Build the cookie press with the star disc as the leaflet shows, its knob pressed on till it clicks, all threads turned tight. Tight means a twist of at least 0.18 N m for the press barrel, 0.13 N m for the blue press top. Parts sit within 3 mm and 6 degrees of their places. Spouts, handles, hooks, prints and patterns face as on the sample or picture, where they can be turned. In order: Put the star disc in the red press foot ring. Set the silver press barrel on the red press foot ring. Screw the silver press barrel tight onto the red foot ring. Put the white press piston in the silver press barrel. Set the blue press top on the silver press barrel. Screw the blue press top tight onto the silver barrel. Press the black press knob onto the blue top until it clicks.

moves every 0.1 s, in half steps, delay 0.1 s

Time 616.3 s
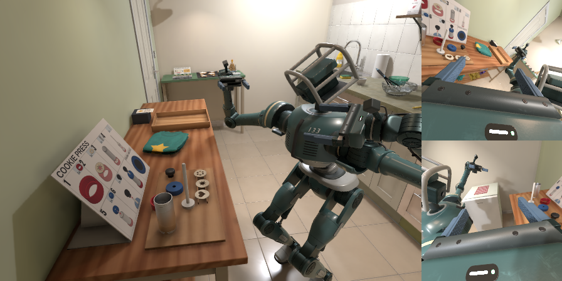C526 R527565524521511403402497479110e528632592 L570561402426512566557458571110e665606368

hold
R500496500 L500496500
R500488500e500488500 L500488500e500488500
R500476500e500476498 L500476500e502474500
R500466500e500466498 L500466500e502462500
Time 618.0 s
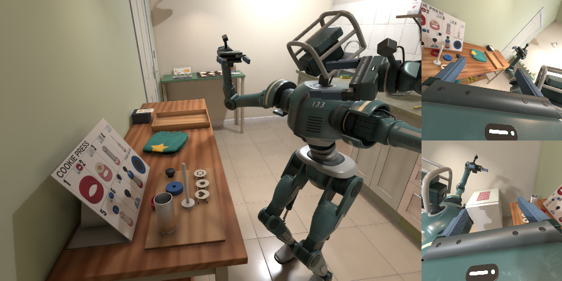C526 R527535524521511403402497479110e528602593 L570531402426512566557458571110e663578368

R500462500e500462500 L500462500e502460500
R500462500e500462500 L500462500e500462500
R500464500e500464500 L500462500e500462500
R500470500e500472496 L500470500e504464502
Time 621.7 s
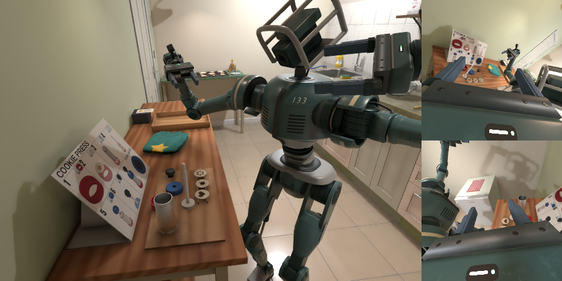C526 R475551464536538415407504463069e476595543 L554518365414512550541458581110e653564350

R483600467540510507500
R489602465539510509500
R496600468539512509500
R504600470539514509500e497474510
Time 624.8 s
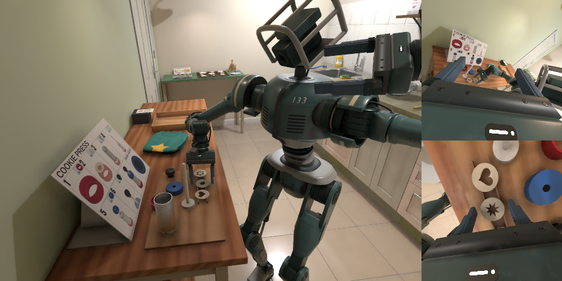C526 R486639438501595470400500498069e475608526 L554518365414512550541458581110e653564350

R500500500
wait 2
R500500500500500500497
R500500500500500500497
R500500500500500500497
R500500500500500500497
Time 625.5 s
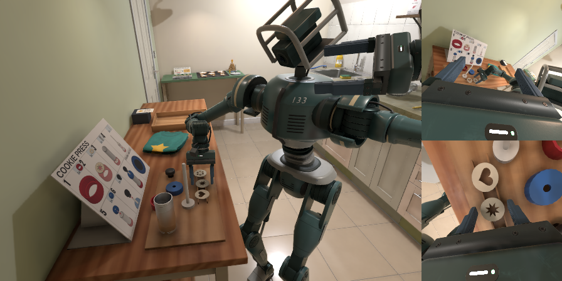C526 R486639438500595470400500498066e475608526 L554518365414512550541458581110e653564350

R500500500500500500497
R500500500500500500497
R500500500500500500497
R500500500500500500497
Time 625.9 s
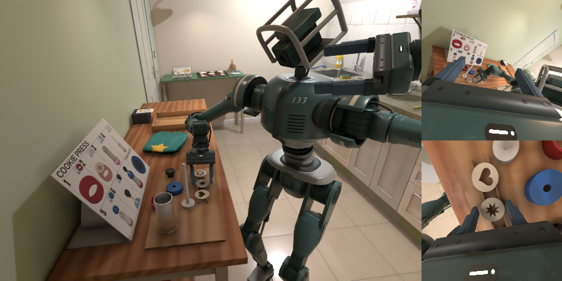C526 R486639438500595470400500498060e475608526 L554518365414512550541458581110e653564350

R500500500500500500497
R500500500500500500497
R500500500500500500497
R500500500500500500497
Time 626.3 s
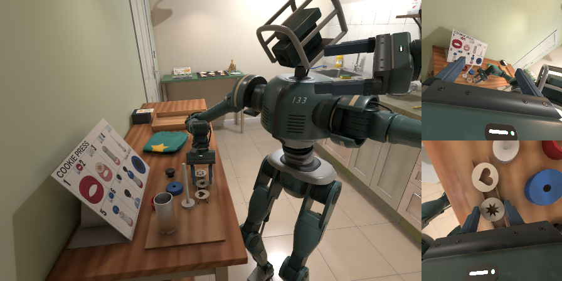C526 R486639438500595470400500498054e475608526 L554518365414512550541458581110e653564350

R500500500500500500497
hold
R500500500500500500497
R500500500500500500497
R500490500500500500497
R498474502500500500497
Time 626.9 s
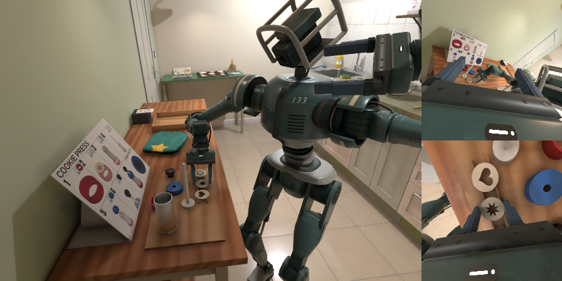C526 R486639438500595470400500498051e475608526 L554518365414512550541458581110e653564350

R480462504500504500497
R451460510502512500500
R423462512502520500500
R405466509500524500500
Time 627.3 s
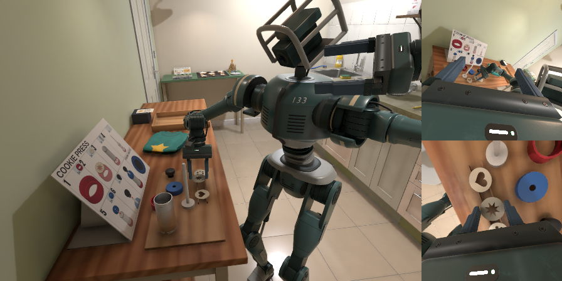C526 R481631439499596470400500502052e473604526 L554518365414512550541458581110e653564350

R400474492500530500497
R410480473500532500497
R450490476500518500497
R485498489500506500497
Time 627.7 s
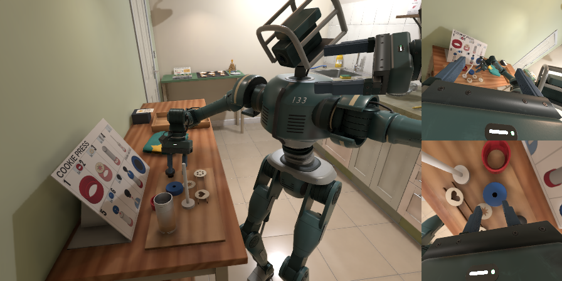C526 R460625438494596471403501524045e470601523 L554518365414512550541458581110e653564350

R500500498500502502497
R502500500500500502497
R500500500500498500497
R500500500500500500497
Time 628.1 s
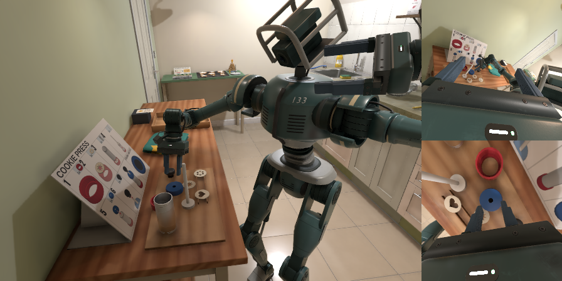C526 R458625436492596472403500526039e470601521 L554518365414512550541458581110e653564350

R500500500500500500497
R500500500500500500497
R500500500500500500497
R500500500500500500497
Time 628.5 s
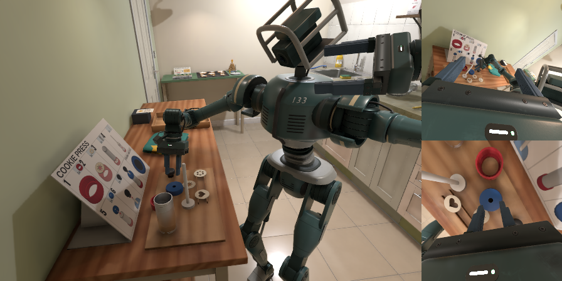C526 R458625436493596472403500526033e470601522 L554518365414512550541458581110e653564350

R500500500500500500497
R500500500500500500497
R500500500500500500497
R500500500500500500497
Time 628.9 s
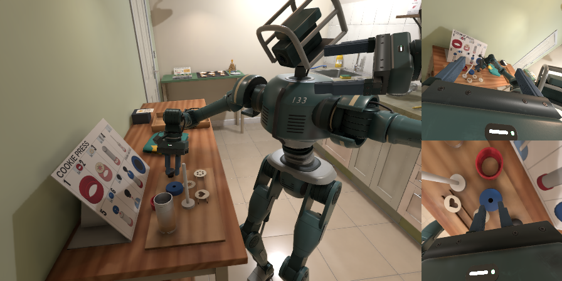C526 R458625436493596472403500526027e470601522 L554518365414512550541458581110e653564350

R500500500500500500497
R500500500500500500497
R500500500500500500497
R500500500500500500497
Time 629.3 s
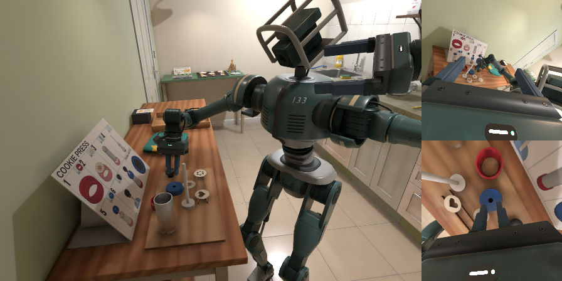C526 R458625436493596472403500526021e470601522 L554518365414512550541458581110e653564350

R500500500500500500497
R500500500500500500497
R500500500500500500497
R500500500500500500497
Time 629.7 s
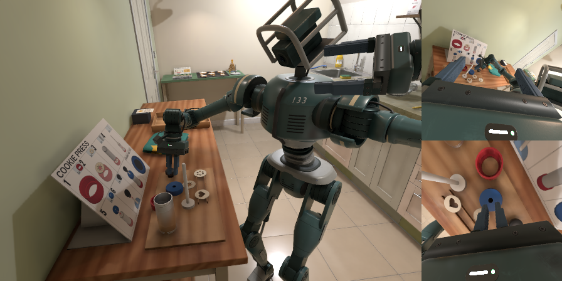C526 R458625436493596472403500526015e470601522 L554518365414512550541458581110e653564350

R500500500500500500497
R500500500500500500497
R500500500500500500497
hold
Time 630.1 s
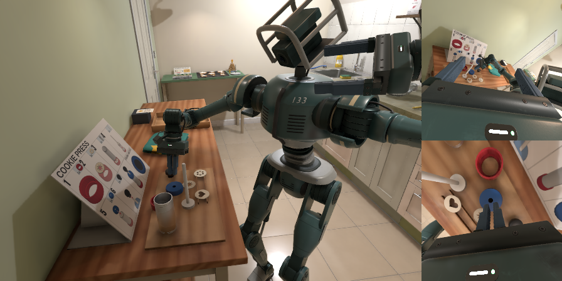C526 R458625436493596472403500526009e470601522 L554518365414512550541458581110e653564350

R500500500500500500540
R500490500500506500540
R502474502500514500540
R510462505502526498540
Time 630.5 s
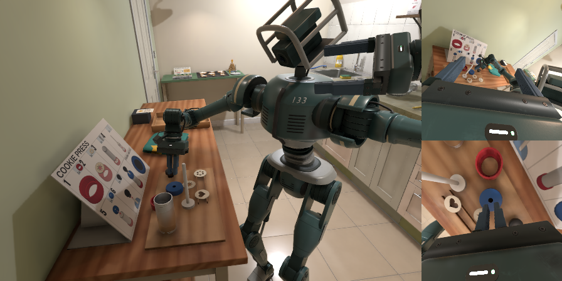C526 R458624436492596472404500528016e469601521 L554518365414512550541458581110e653564350

R521456510504542498540e485474485
R533468513502552500535e482460497
R543488517500556500500e486458505
R545510517500558500500e487462507
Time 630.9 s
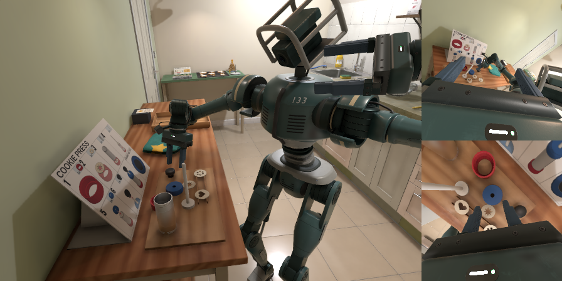C526 R463616438485596477416500554052e467595519 L554519365414512550541458581110e653564350

R543526517498560500500e494476500
R537538515496556502500e498494496
R533548513496548502500e503512492
R519546508498532502500e504518494
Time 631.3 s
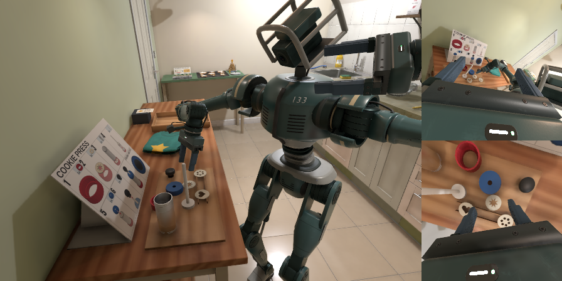C526 R472621442474595485447499585069e465590520 L554518365414512550541458581110e653564350

R502536502498516500500
R496522498
R498508498
R500502500
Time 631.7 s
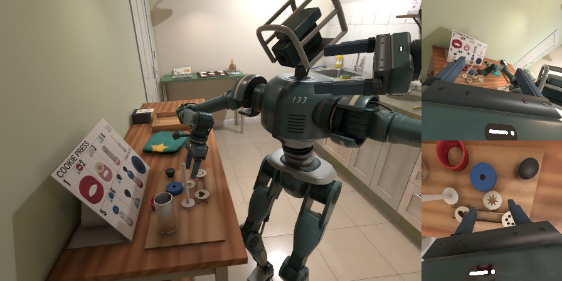C526 R474629443471595488461500592069e466593519 L554518365414512550541458581110e653564350

hold
hold
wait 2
R498508498
R494520498
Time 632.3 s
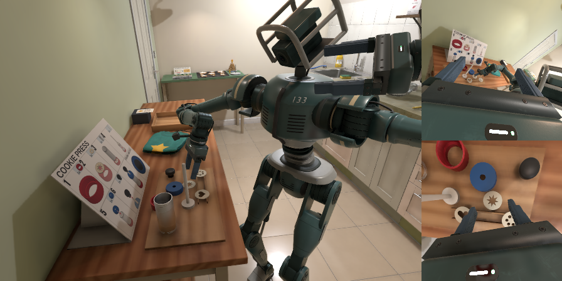C526 R474629443472595488461500592069e466593520 L554518365414512550541458581110e653564350

R492530497
R490536495
R488536495
R490532495
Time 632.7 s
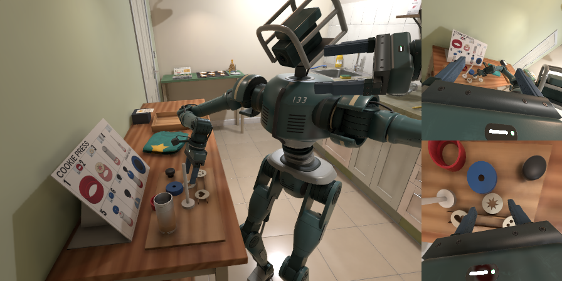C526 R472635442472595488461500592069e467595520 L554518365414512550541458581110e653564350

R492524497
R496516498
hold
R500502500
